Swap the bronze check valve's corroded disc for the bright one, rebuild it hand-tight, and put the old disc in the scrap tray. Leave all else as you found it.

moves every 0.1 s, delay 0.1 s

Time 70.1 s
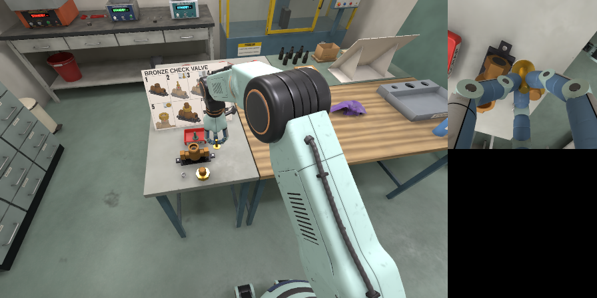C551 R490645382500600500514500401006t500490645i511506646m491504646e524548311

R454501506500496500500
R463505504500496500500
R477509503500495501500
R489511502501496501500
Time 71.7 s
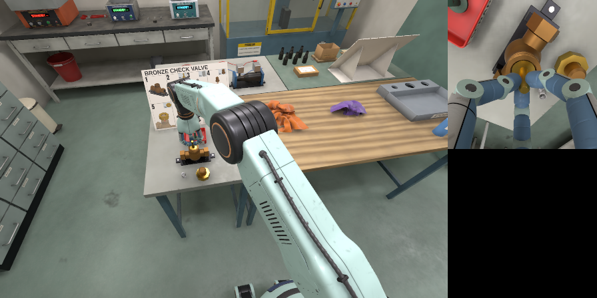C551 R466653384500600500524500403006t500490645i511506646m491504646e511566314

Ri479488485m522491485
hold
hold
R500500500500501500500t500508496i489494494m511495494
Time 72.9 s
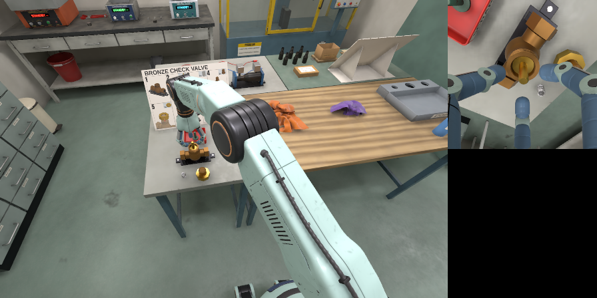C551 R466648384500600500525500403044t500470646i527515646m475515646e511564314

R489492472500496500500t500499501
R485504463500497500500
R484516459500497500500
R486529464500496500500
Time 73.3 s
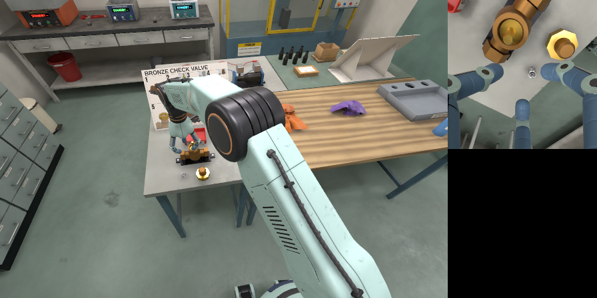C551 R461647371500600500530500405047t500468647i527515646m473516646e510554308

R488538471500496500500
R493541481499496500500
R497538489499496500500
R498528496500496500500
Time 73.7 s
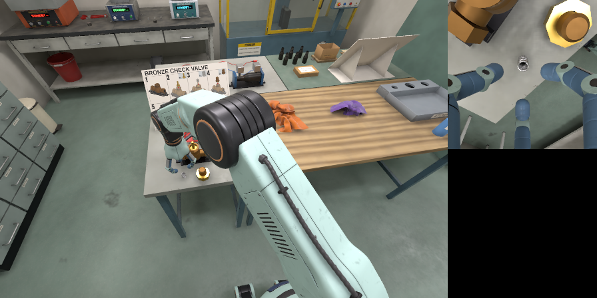C551 R457663360500600500536500407047t500468647i527515646m473516646e506554305

R499518499500496500500
R500509500
hold
hold
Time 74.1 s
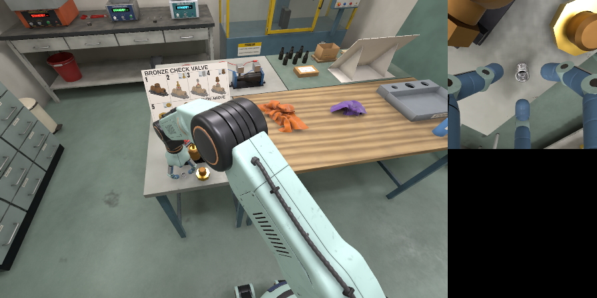C551 R457670360500600500540500408047t500468647i527515646m473516646e504559306

hold
R500507500t500512500i490495501m510494501
R501514501
R501513501t500513500i490494500m510494500
R500509500t500512499i488493499m511493499
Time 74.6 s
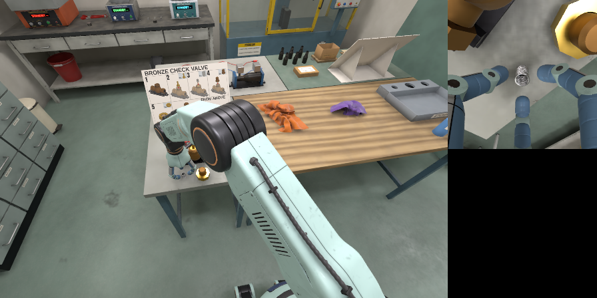C551 R457673360500600500540500408032t500477647i521512647m479512647e503560307

Rt500504499i494497498m506497498
Rt500504500i496498500m504498500
Rt500503499i496498498m504498498
Rt500508497i491495496m509495496
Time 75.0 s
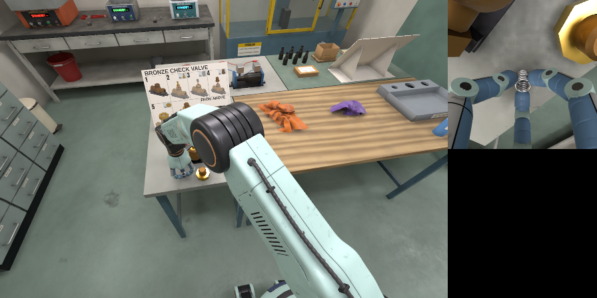C551 R457675360500600500540500408015t500486647i514508647m486508647e503562307

Rt500511495i486492492m514492492
Rt500510495i486492492m514492492
hold
hold
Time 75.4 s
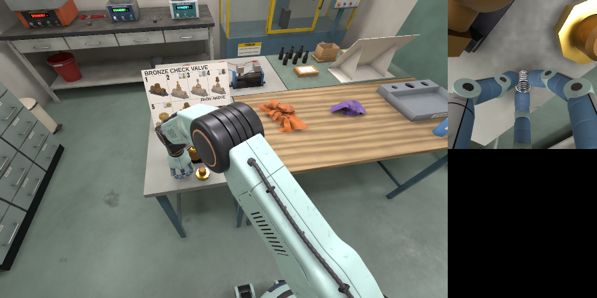C551 R457675360500600500540500408013t500487646i513507646m487507647e503562307

R500491500500502500500
R500479501500503500500
R501465502500503500500
R502455505500504500500
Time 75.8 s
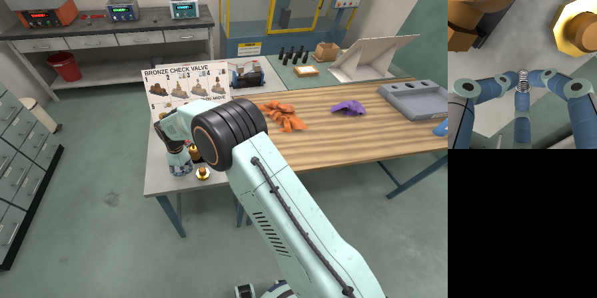C551 R457669360500600500538500407013t500487646i513507646m487507647e504559306

R505450513500504500500
R508453521500504500500
R512461530500504500500
R515469537500503500500
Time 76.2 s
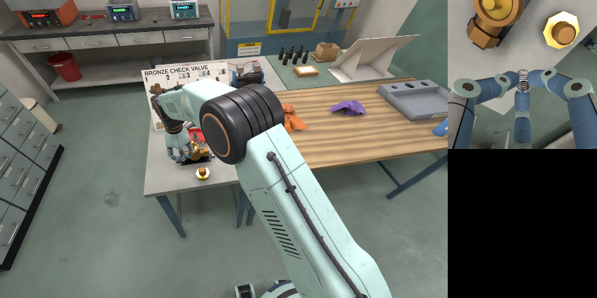C551 R460646369500600500531500405013t500487646i513507646m487507647e510551305

R516481539500503500500
R514494536500504500500
R509504524500504500500
R505509513500503500500
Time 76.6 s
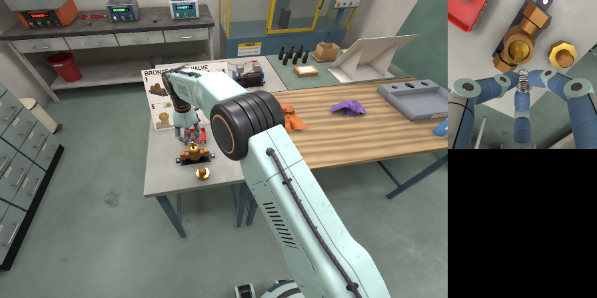C551 R466641382500600500527500404013t500487646i513507646m487507647e512558311

R502507505
hold
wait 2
R499501500
R499503500
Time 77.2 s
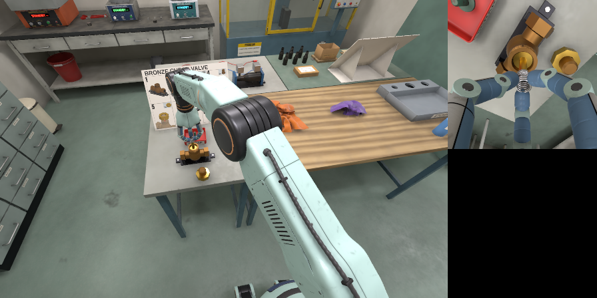C551 R467644385500600500525500403013t500487646i513507646m487507647e512562313

R500508500
R500513500
R500515500
R500515500500501500500
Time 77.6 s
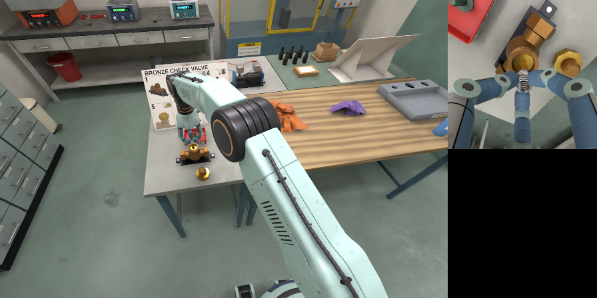C551 R466648385500600500525500403013t500487646i513507646m487507647e511564314

R500515500
R500514500
R500510500
R500505500
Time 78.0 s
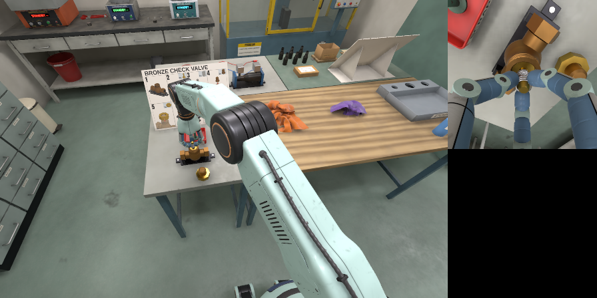C551 R466654385500600500524500403013t500487646i513507646m487507647e511567315

R500502500
hold
hold
Rt500505498i493496497m507496497
R500500500500502500500t500501500i499500500m501500500
